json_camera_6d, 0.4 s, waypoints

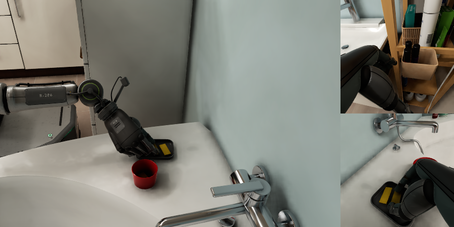R -53 100 951, 57 49 66, 37 57 -74, 16, tips 18 33 148, 18 80 149, 8 52 82, -12 48 73, -25 47 66. L -355 -961 1840, 32 54 78, 64 48 -60, 114, tips 18 13 147, 25 -124 148, 5 -124 149, -15 -125 145, -33 -123 122. Camera 670, 5 -81 -59
{"right": {"position": [-0.053, 0.100, 0.951], "rotation": [0.733, -0.664, -0.144, 0.367, 0.565, -0.739], "gripper": 0.016, "thumb": [0.018, 0.033, 0.148], "index": [0.018, 0.080, 0.149], "middle": [0.008, 0.052, 0.082], "ring": [-0.012, 0.048, 0.073], "little": [-0.025, 0.047, 0.066]}, "left": {"position": [-0.355, -0.961, 1.840], "rotation": [0.697, -0.689, 0.197, 0.642, 0.479, -0.598], "gripper": 0.114, "thumb": [0.018, 0.013, 0.147], "index": [0.025, -0.124, 0.148], "middle": [0.005, -0.124, 0.149], "ring": [-0.015, -0.125, 0.145], "little": [-0.033, -0.123, 0.122]}}

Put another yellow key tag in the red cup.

{"right": {"position": [-0.061, 0.093, 0.881], "rotation": [0.620, -0.756, -0.209, 0.398, 0.533, -0.747], "gripper": 0.000, "thumb": [0.018, 0.039, 0.147], "index": [0.019, 0.074, 0.148], "middle": [0.008, 0.052, 0.077], "ring": [-0.012, 0.049, 0.070], "little": [-0.025, 0.049, 0.062]}, "left": {"position": [-0.355, -0.961, 1.840], "rotation": [0.697, -0.690, 0.196, 0.642, 0.479, -0.598], "gripper": 0.114, "thumb": [0.018, 0.013, 0.147], "index": [0.025, -0.124, 0.148], "middle": [0.005, -0.124, 0.149], "ring": [-0.015, -0.125, 0.145], "little": [-0.033, -0.123, 0.122]}}
